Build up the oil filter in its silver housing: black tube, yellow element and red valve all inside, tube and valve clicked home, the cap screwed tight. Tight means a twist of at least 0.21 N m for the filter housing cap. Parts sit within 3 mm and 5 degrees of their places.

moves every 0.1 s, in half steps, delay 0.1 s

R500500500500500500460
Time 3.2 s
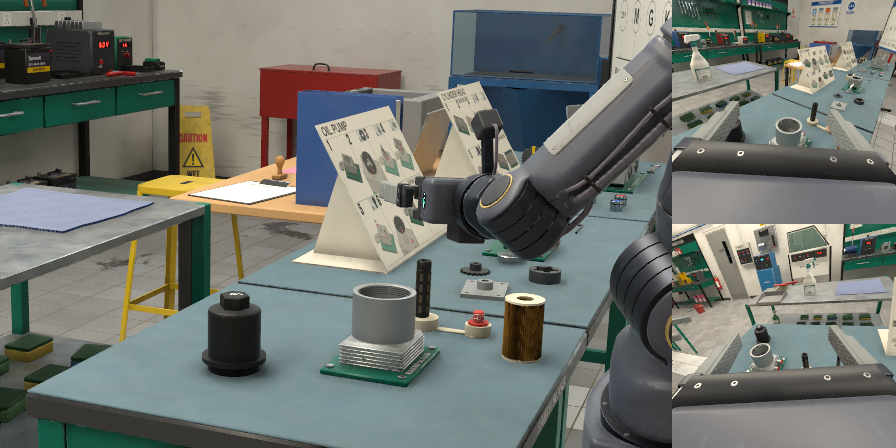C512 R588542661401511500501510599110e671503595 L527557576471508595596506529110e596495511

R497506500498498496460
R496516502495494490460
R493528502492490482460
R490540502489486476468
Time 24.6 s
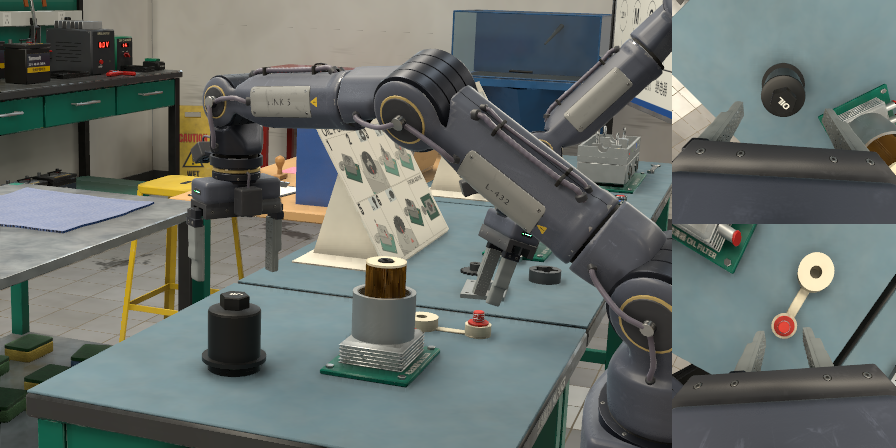C512 R558614661470595492477500597046e631502662 L467597616500600499585500553100e523530563

L501502499
hold
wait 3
R500498497 L501496496
hold
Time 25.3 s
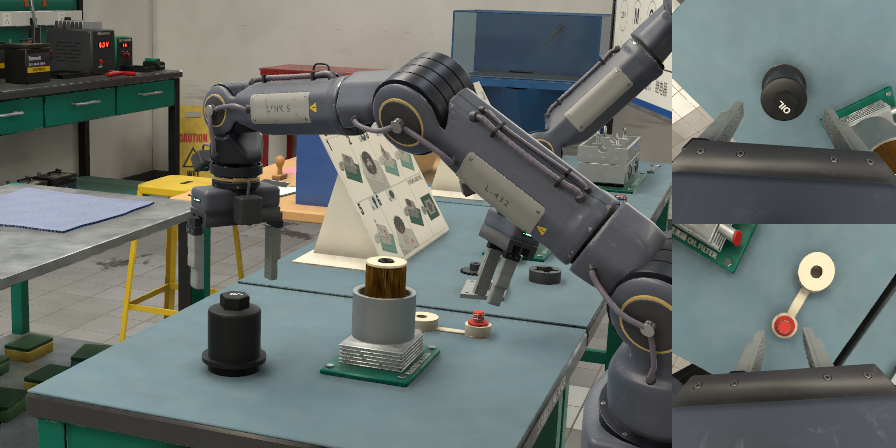C512 R558614661470595492477500597046e631502662 L467598616500600500585500553100e523530563

L503498497
hold
hold
L501522499501500499486
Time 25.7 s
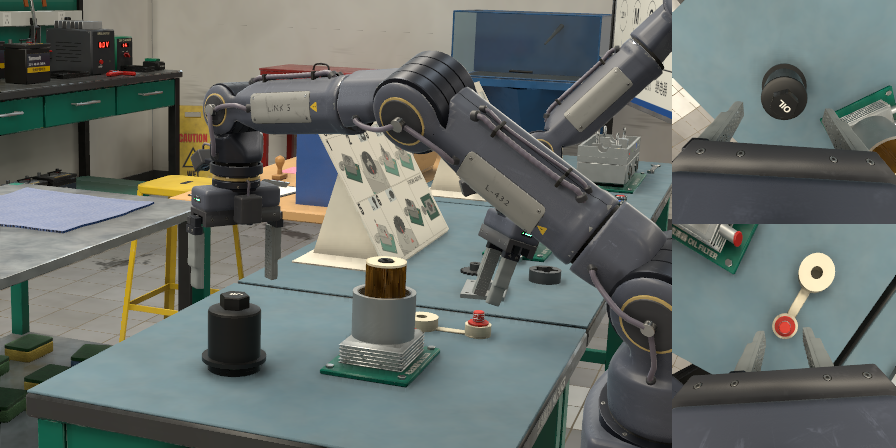C512 R558614661470595492477500597046e631502662 L467597616500600500585500553100e523530562

R500502500500500500486 L503548500
R496516499 L501566499
R491532497 L501568499
R490536496 L501562499e486524501
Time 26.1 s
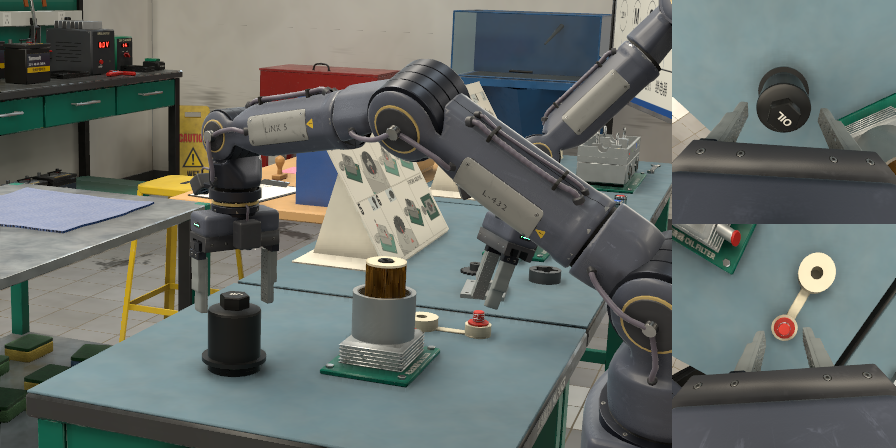C512 R557617661470595492477501597045e628503664 L467610616501600500585499553086e521533563

R491530497501502501500e463508504 L503542500e487518499
R496516499e476502497 L504520498
hold
L501498499
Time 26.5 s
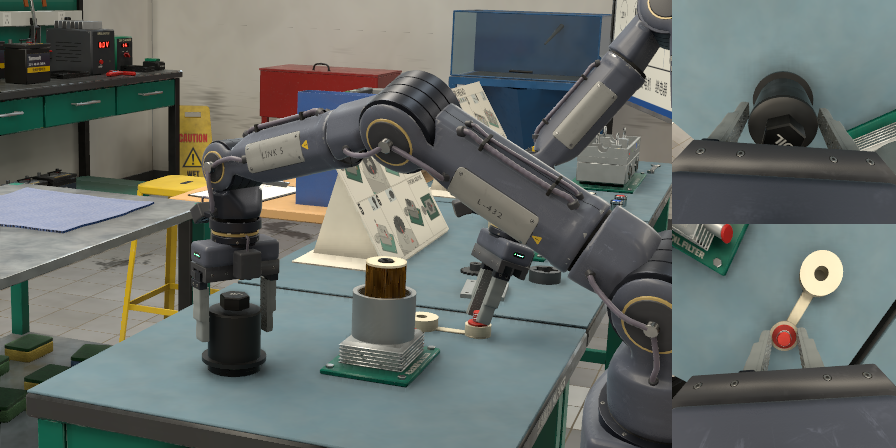C512 R556621661470595493477500597032e623504664 L467616616500600500585499553086e520535562

R501498499500500500468 L501498499500500500481
L501498499
hold
hold
hold
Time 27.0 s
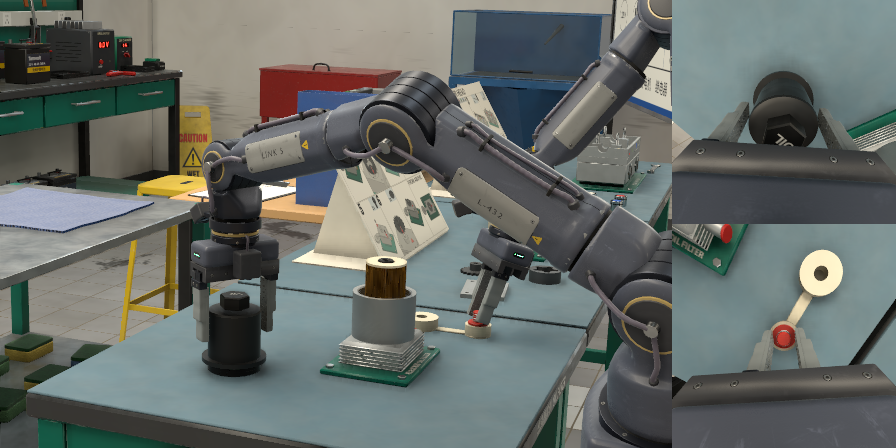C512 R556621661470595493477500597016e623504664 L467616616501600500585499553081e520535563

hold
R501494499
R501476499500498500500
R500454497500496500500 L501498499500500500494
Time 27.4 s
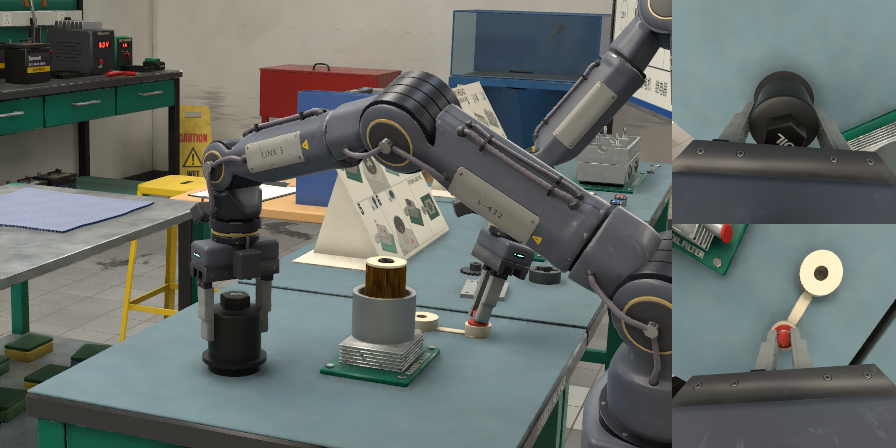C512 R556621661470595493477500597015e624504664 L467616616501600500585499553072e520535563

R493428490500492500500
R481414480500488500500
R465414465500486500500
R451424449500484500500
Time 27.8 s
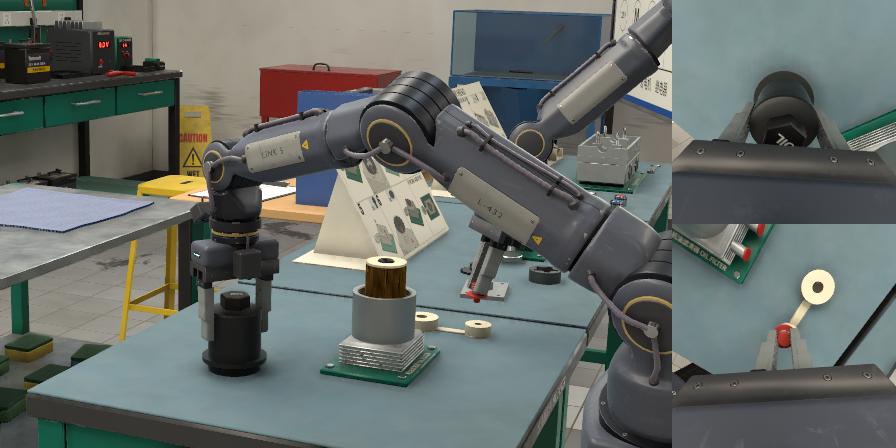C512 R553605658470595491471500596015e632500659 L467616616501600500585499553072e520535563

R440438441500482500500
R432448435499480501500
R431456433499480501500
R429456432500482500500
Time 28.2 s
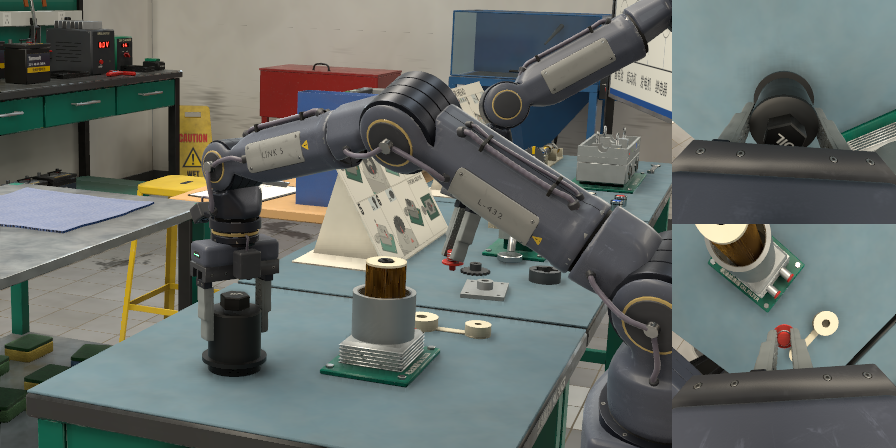C512 R542594648471595487460500592015e627500658 L467616616501600500585499553072e520535563

R428454431500482500500e438514500
R431454433500482500500e436516498
R434456436499482501500
R441466443499484501500
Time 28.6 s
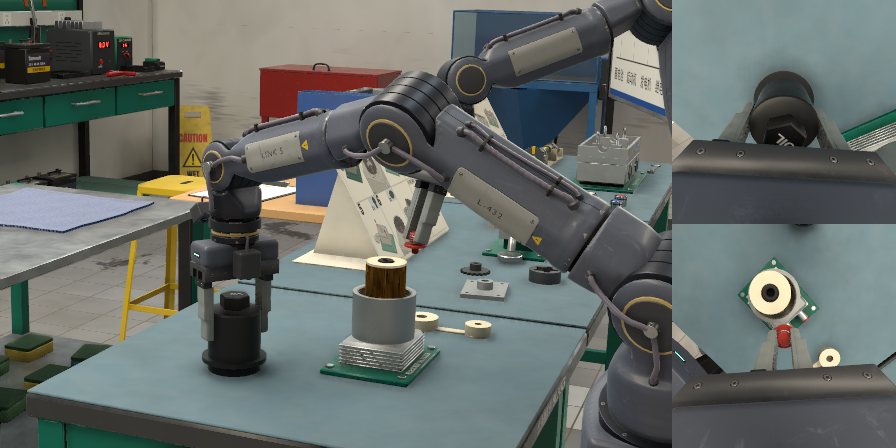C512 R525584632474595483447500585015e611503657 L467616616501600500585499553072e520535563

R462492462500488500500
R482516481
R495518493
R501506499500500503500
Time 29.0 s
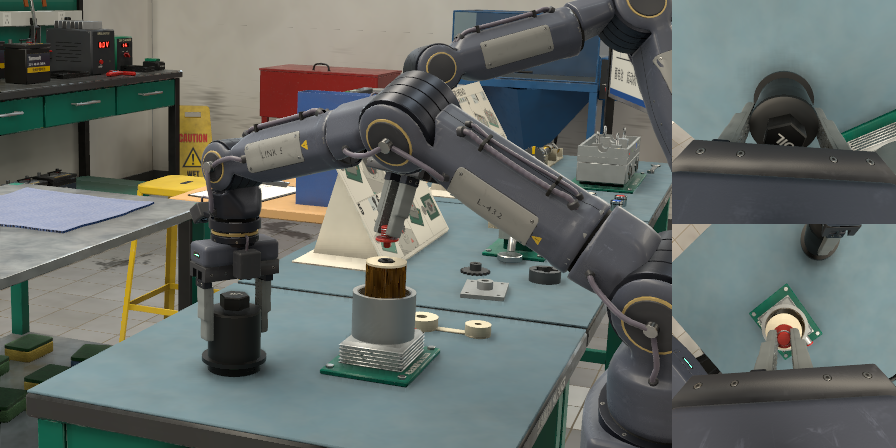C512 R517583625476595481441501581015e605505655 L467616616501600500585499553072e520535563

hold
hold
R503508500
R503516500
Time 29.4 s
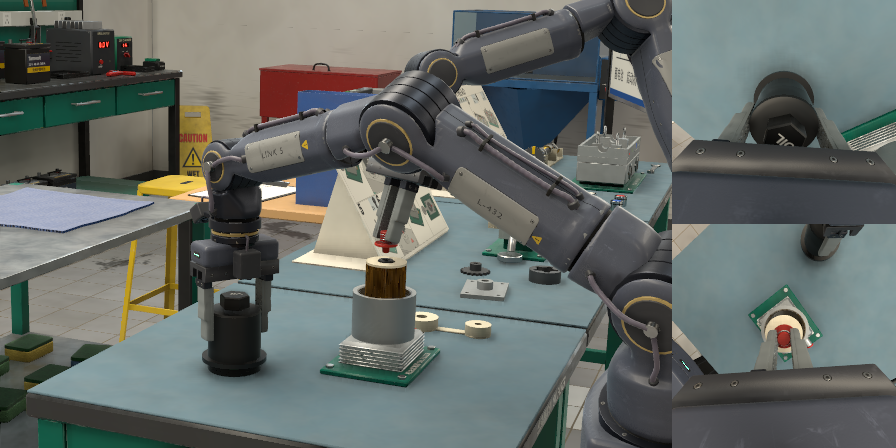C512 R517583625475595481441500581015e605505655 L467616616501600500585499553072e520535563

R503520500
R503518500
R501520499
R501522499
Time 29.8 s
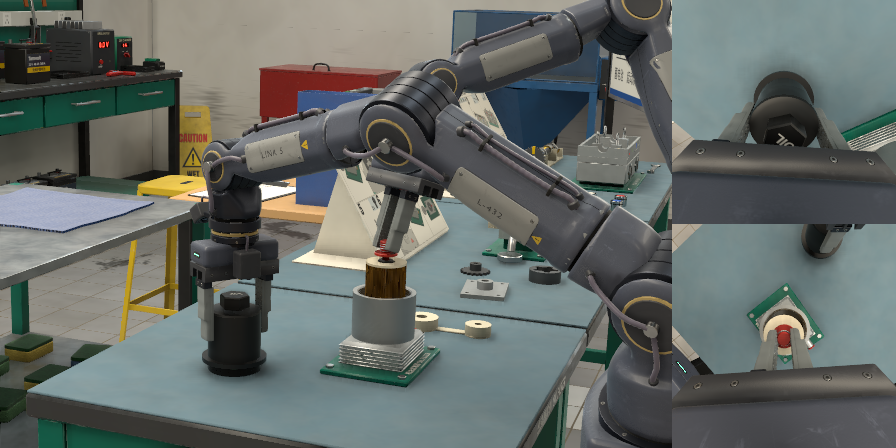C512 R517588625475595481441500581015e604506656 L467616616501600500585499553072e520535563

R503524500
R503530500
R503532500
R503528500
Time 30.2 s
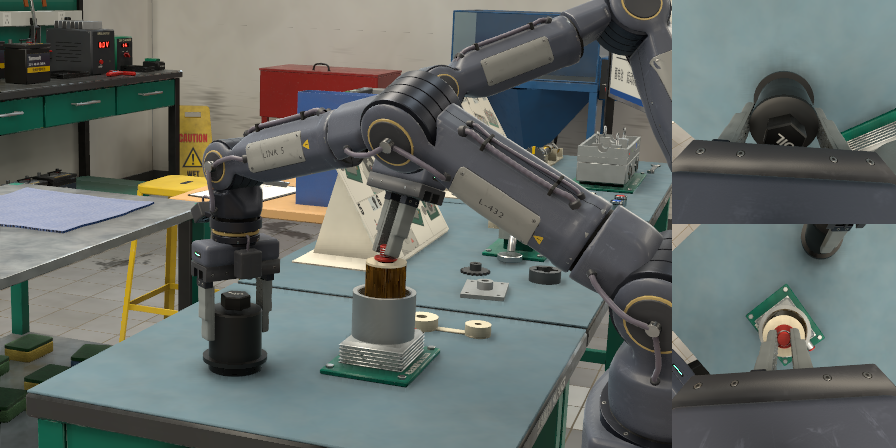C512 R517588625473594481441499581015e604506656 L467616616501600500585499553072e520535563

R503520500
R503508500
R503500500
R503494500
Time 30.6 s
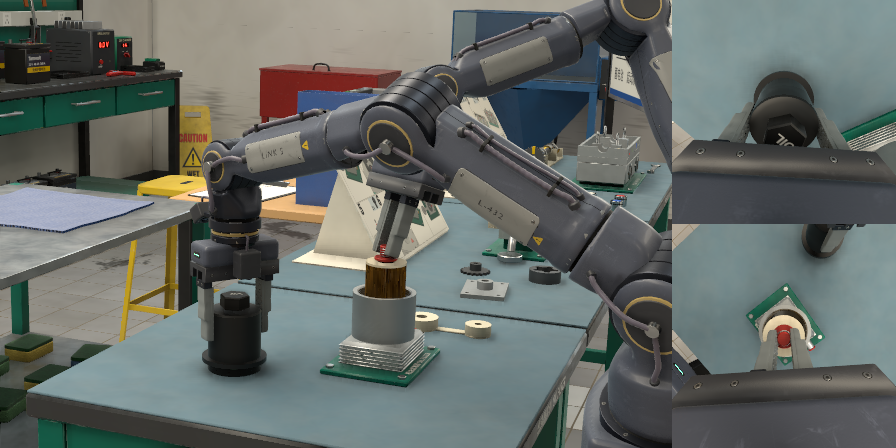C512 R517588625474595481441500581015e604506655 L467616616501600500585499553072e520535563

R503492500
hold
hold
R503492500500500500526
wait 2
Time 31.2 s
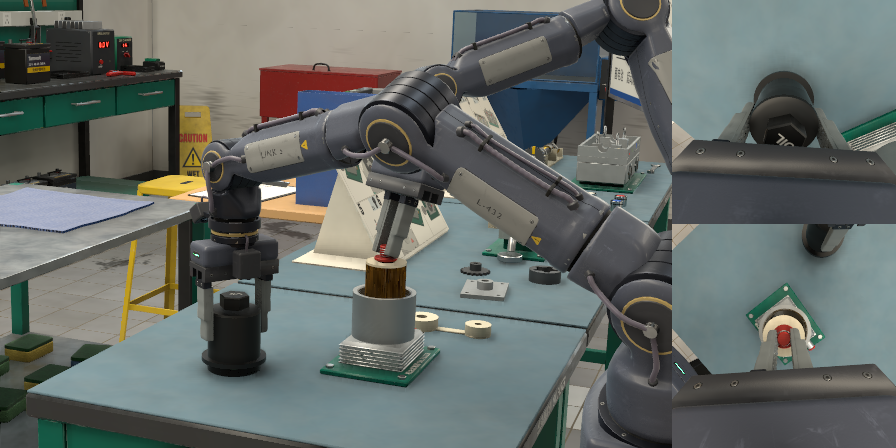C512 R517588625474595481441500581015e604506655 L467616616501600500585499553072e520535563

hold
hold
hold
R503490500 L501486499
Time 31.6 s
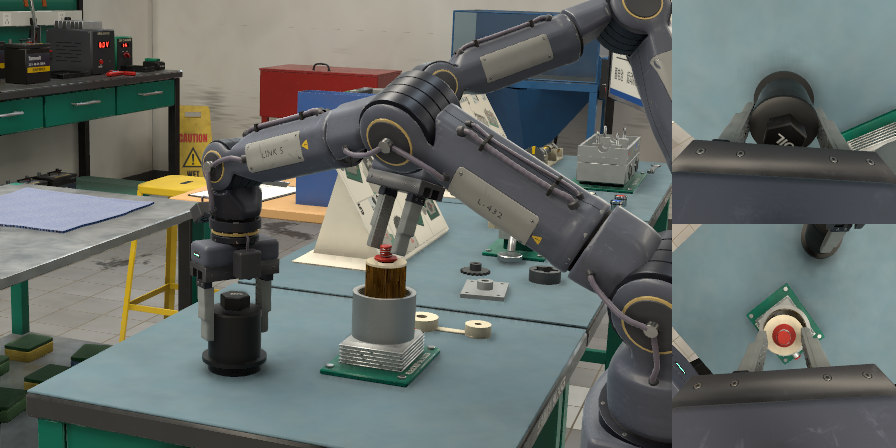C512 R517587625474595481441500581041e604506655 L467616616501600500585499553072e520535563

R506470503 L503464500500504500500
R526462510500506500500e530490506 L504436501501508501500
R559476527500512500500 L510414501500510500500
R582490544500518500500 L520400502500512500500
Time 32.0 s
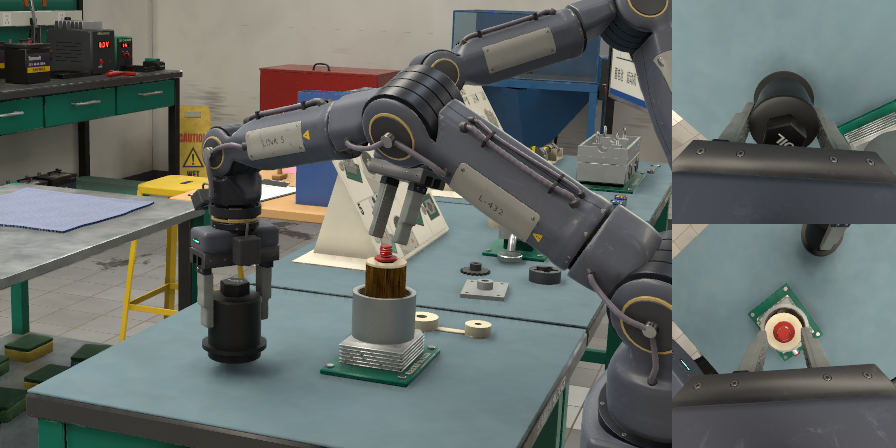C512 R521582627474595482443500582041e611503656 L467607616500600501587499550072e522531562

R591496549500520500500 L534396504500514500500
R594496549500520500500 L548402507500516500500
R597498549500520500500 L563410509500516500500
R594498549500520500500 L574424511500516500500
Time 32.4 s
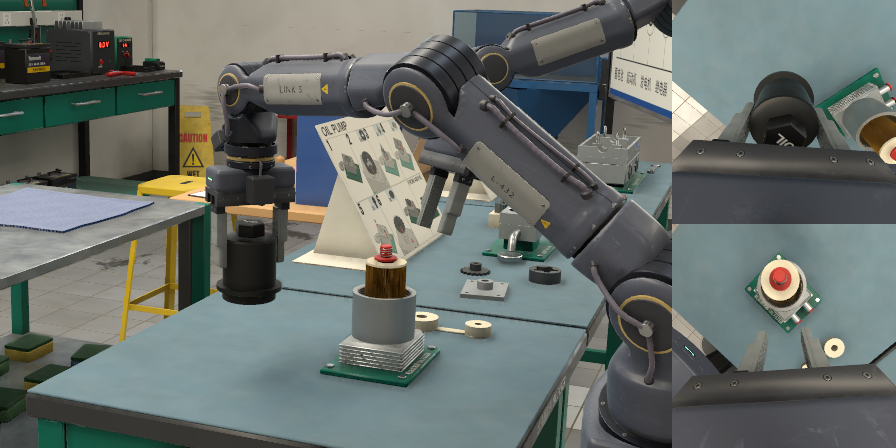C512 R539581637471595486455500589041e632498654 L475586618500600501592500540072e529521559

R594498549500520500500 L585432514500516500500
R591498546500520500500 L593444515500516500500e537458480
R585498543499518499500 L595452515499516499500e535464480
R574498538500516497500 L598456515499516499500e538466483
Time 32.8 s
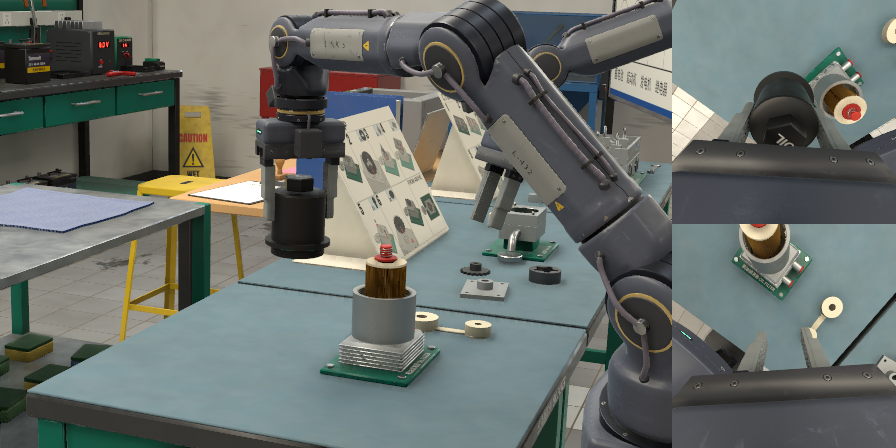C512 R559581647469594490469500595041e652496647 L492573621500600500596500529072e538511555

R553498528501512499500 L603458516500516500500e540468486
R530500514 L593480515500514500500e533474487
R514500505500502500500 L580514511500512500500e522484491
L555538508501508499500e510492495
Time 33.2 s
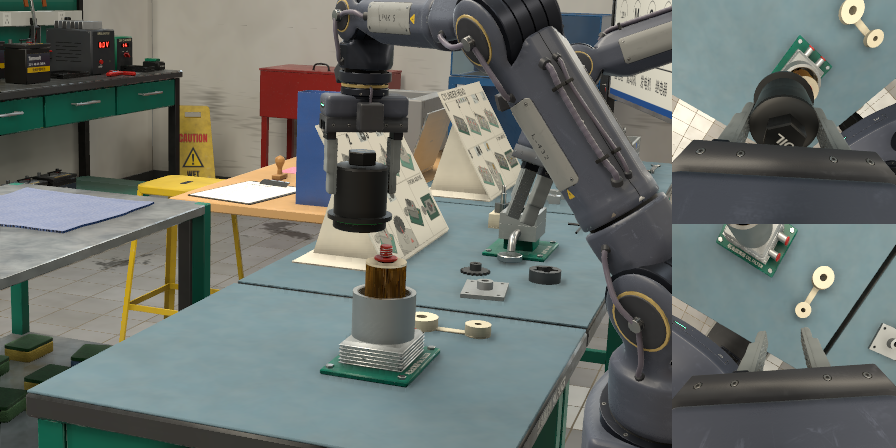C512 R568581652468595492475500597041e659497643 L512567624500600500598500519072e545506552

L527542503501504499500
L508530500
L501516499
hold
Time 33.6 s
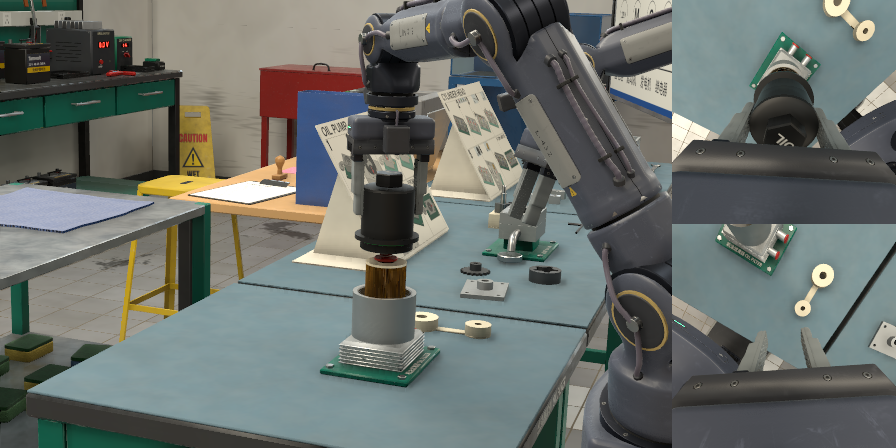C512 R568581652468594492476500597041e659497643 L518575625500600500599500516072e545506552

hold
hold
L501512496
L501526496
L501538496
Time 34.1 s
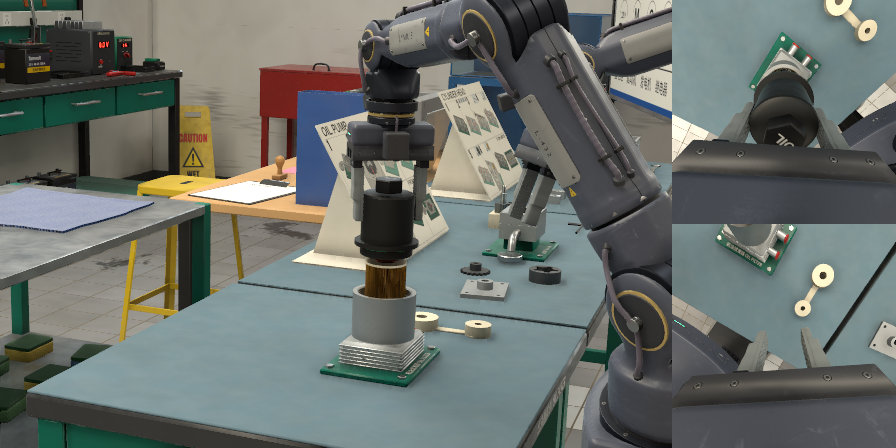C512 R568581652468594492476500597041e659497643 L518578625500600500599500516072e545506552

L501542499
L501544499
L501540499
L501530499
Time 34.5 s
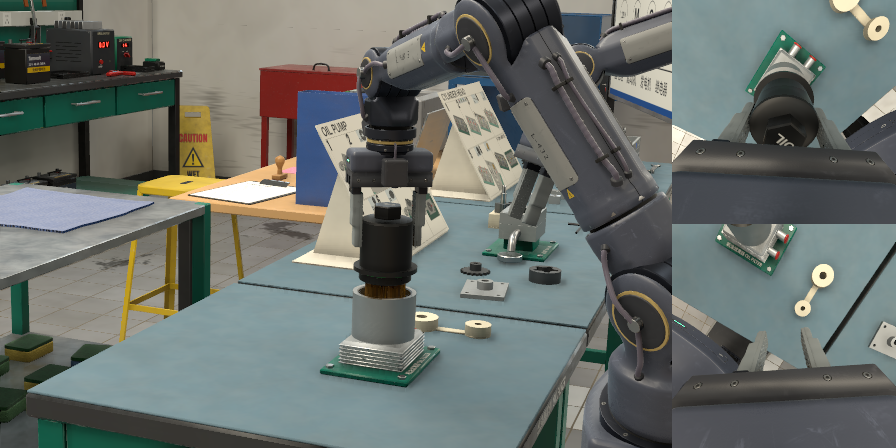C512 R568581652468595492476500597041e659497643 L518587625500600500599500516072e543507554

L501520499500508500500
L501510499500544500500e499502504
L501502499500584500500
L500500497500604500500
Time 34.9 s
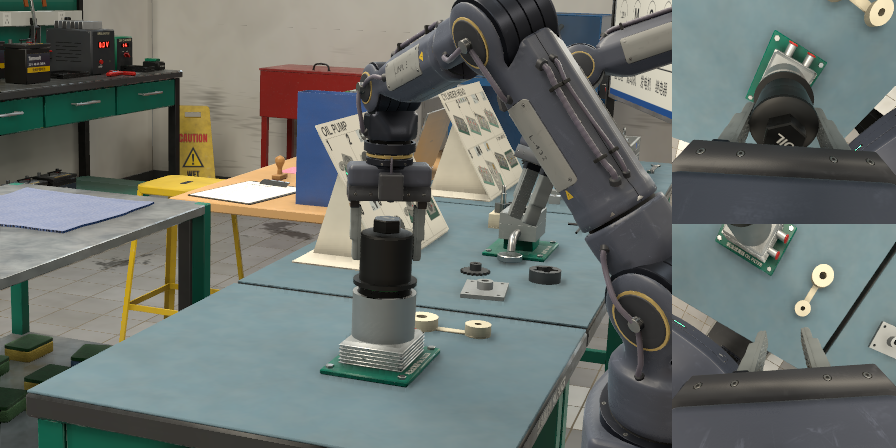C512 R569581652468594492476500597041e659497643 L518590625500600500599500485072e542508554

L500502497501608501500
L500502497501608501500
L500502497501610501500e474516487
L500502497501610501500
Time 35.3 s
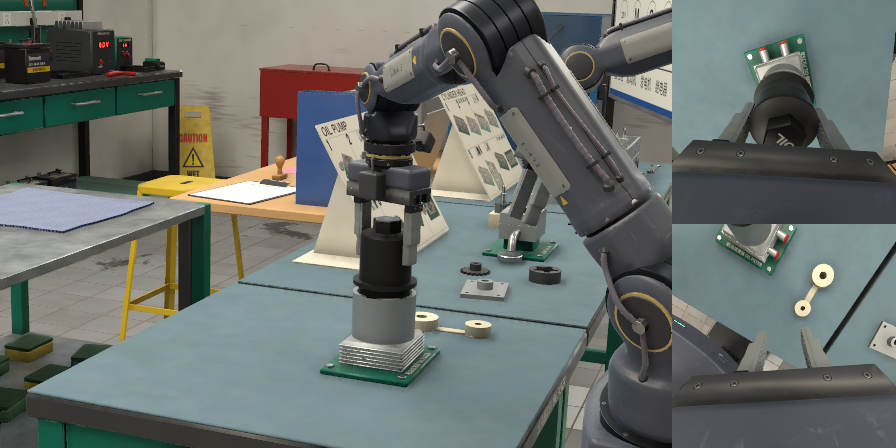C512 R568581652468594492476500597041e659497643 L518590625500600500559500419072e538511552

L500502497501608501500
L501502496501608501500
L501502496501610501500e475518488
L501502496503610500500
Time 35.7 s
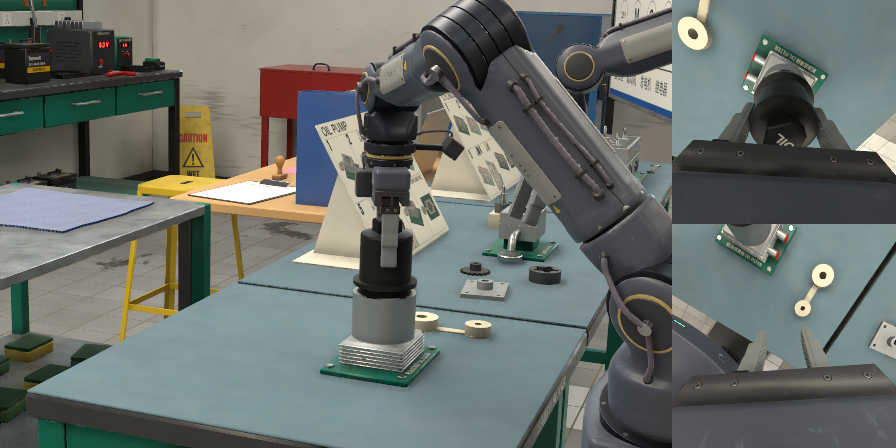C512 R568581652468594492476500597041e659497643 L518590625500600500484500401072e533514550

L501502496501612499500
L501502496501610499500
L501502496501608499500e476522491
L501502496501608499500
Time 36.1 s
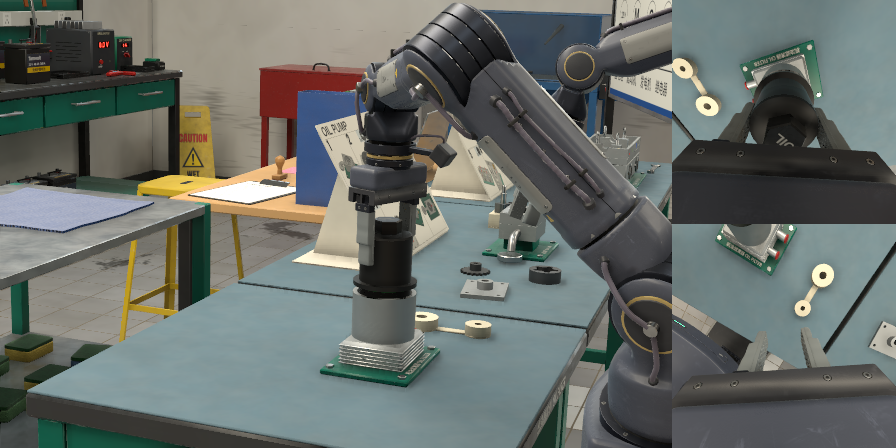C512 R569581652468594492476500597041e659497643 L518590625500600500418500442072e529518549

L501502496501610499500
L501502496501608499500e474526492
L501502496501610499500
L501502496501610499500
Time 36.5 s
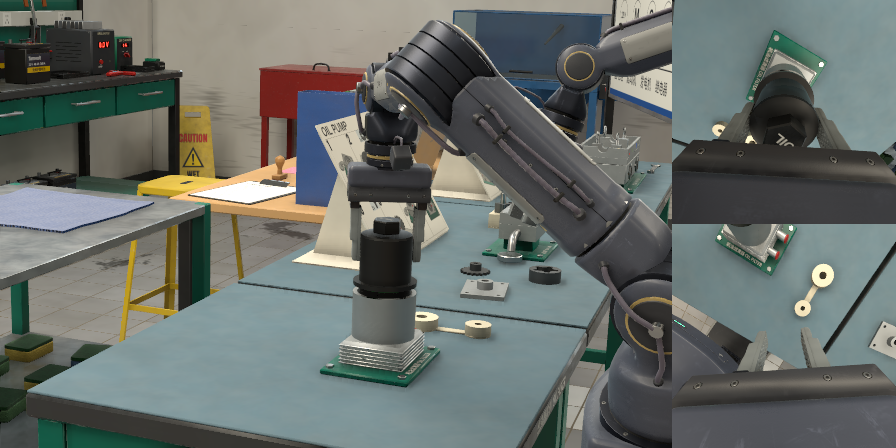C512 R568581652468594492476500597041e659497643 L518590625500600500402500518072e524522547

L501502496500610500500e477528495
L501502496500608500500
L501502496500610500500
L501502496500610500500
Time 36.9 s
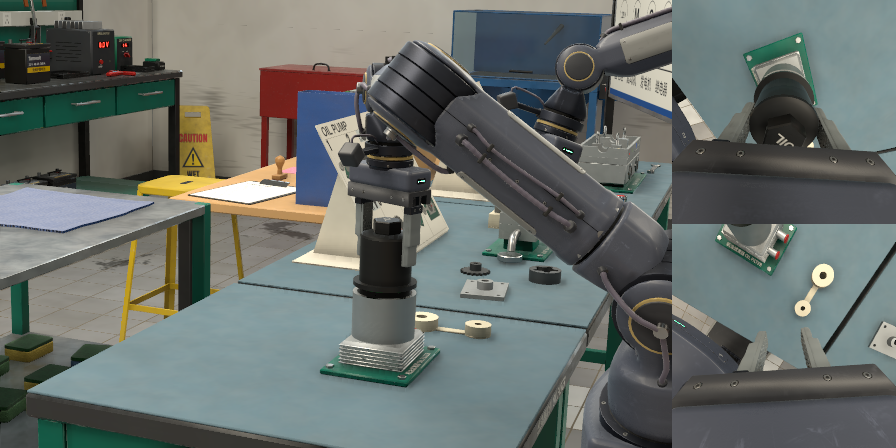C512 R568581652468594492476500597041e659497643 L518591625500600500445500583072e520527547

L501502496500608500500e480530498
L501502496500610500500
L500502497500610500500
L500502497500608500500e483528501
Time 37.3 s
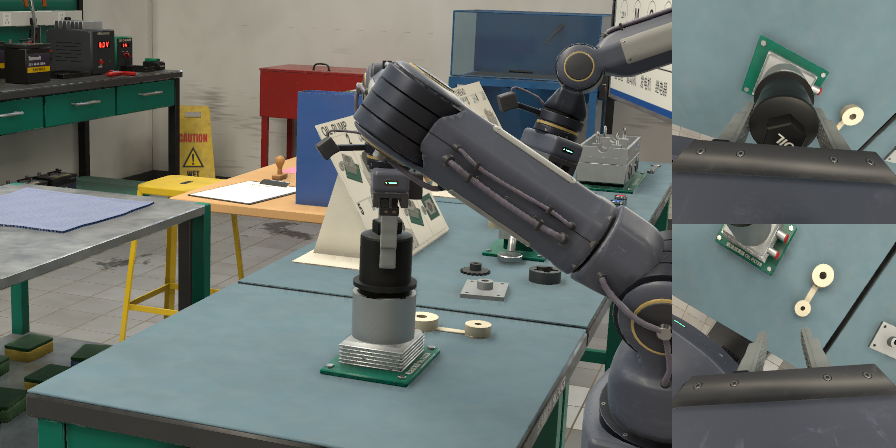C512 R568581652468594492476500597041e659497643 L518591625500600500521500598072e517532547

L500502497500608500500
L500502497500610500500
L500502497500610500500e485530502
L500502497500610500500
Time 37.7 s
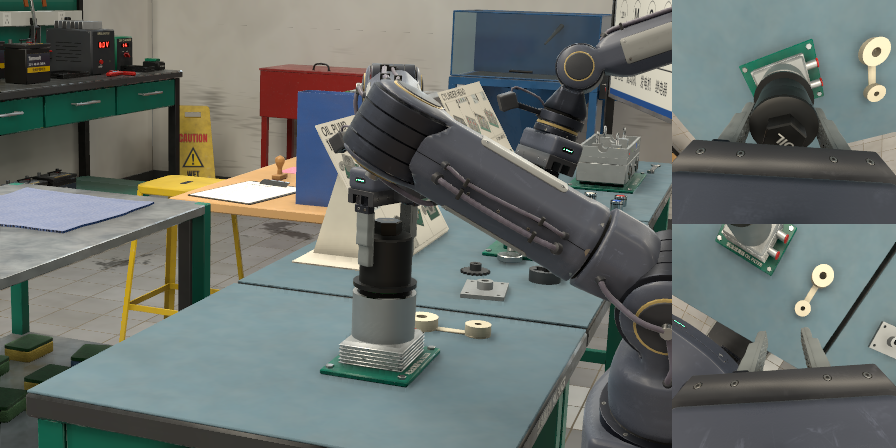C512 R568581652468594492476500597041e659497643 L518591625500600500584500554072e514538547

L500502497500602500500
L500502497500566500500
hold
hold
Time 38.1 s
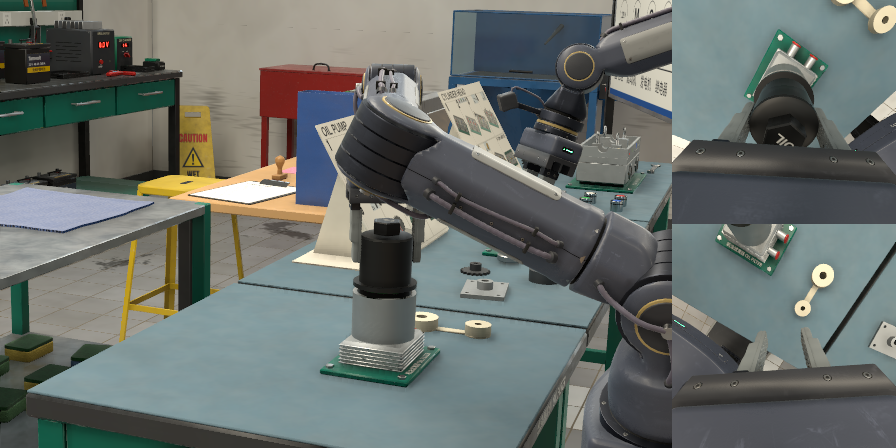C512 R568581652468594492476500597041e659497643 L518591625500600500600500508072e513541547

hold
L500502497500500500510
hold
hold
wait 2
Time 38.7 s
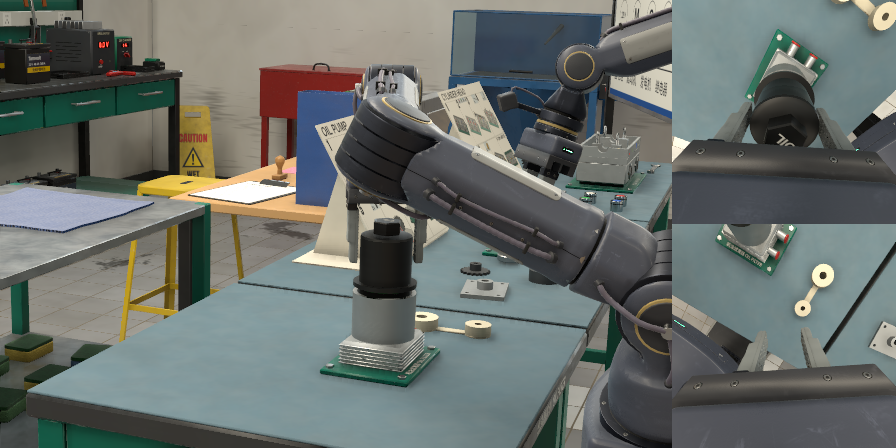C512 R568581652468595492476500597041e659497643 L517591625500600500600500507082e512541547

hold
L504498498500476500500e500500500
L501498499500434500500
L501498499500400500500e508482500
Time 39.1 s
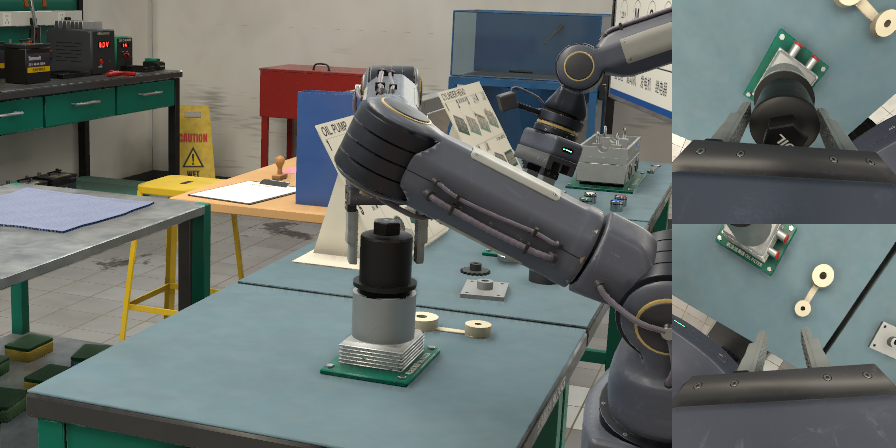C512 R568581652468595492476500597041e659497643 L518591625500600500598500520082e512541547

L501496499500390500500
L501498499500390500500
L501498499500390500500e513476498
L501498499500392500500
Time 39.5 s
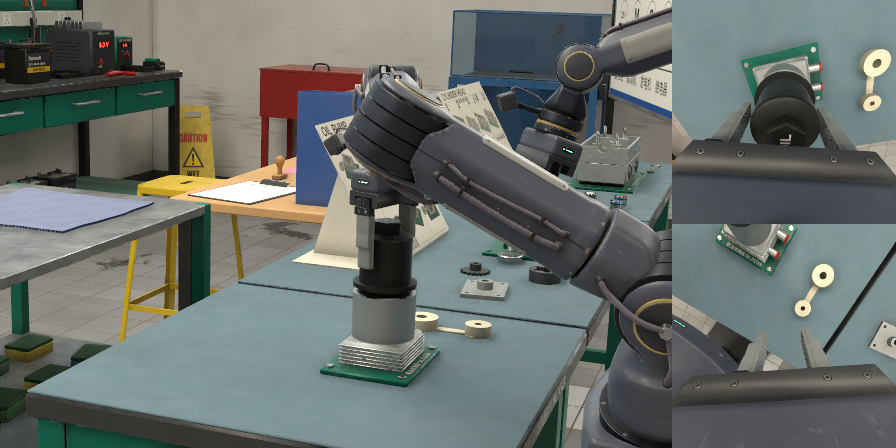C512 R568581652468595492476500597041e659497643 L518591625500600500546500589082e516535546

L501498499500392500500
L501498499500392500500e513478501
L501498499500392500500
L501498499500392500500
